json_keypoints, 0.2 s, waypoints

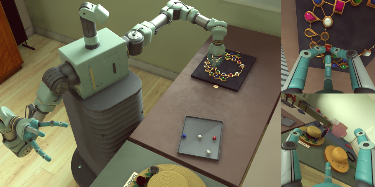R 314 -383 293, 90 43 -7, 43 -90 5, 142, tips 0 -82 147, 71 41 147, -71 41 147. L 223 653 50, 0 0 -100, 46 89 0, 17, tips 0 16 146, 14 -8 147, -15 -8 146. Base. Camera 1154 -557 1222, -60 43 -68, 62 78 -6
{"right": {"points": [206.1, -434.2, 302.0, 279.3, -310.0, 289.0, 349.2, -456.0, 297.8], "thumb": [0.0, -81.8, 146.7], "index": [70.7, 40.8, 146.7], "middle": [-70.7, 40.8, 146.7]}, "left": {"points": [223.2, 652.5, 170.5, 231.1, 669.0, 50.4, 214.4, 636.3, 50.5], "thumb": [0.0, 15.9, 146.5], "index": [14.1, -8.0, 146.7], "middle": [-14.7, -8.4, 146.2]}, "base": [0.0, 0.0, 0.000]}

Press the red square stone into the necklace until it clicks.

{"right": {"points": [206.2, -434.1, 301.9, 279.4, -309.8, 289.0, 349.3, -455.8, 297.8]}, "left": {"points": [222.6, 653.0, 168.9, 228.5, 665.7, 48.9, 216.1, 640.6, 48.9], "thumb": [0.0, 10.9, 146.4], "index": [9.1, -6.0, 146.7], "middle": [-10.7, -6.4, 146.2]}, "base": [0.5, 0.0, 0.000]}
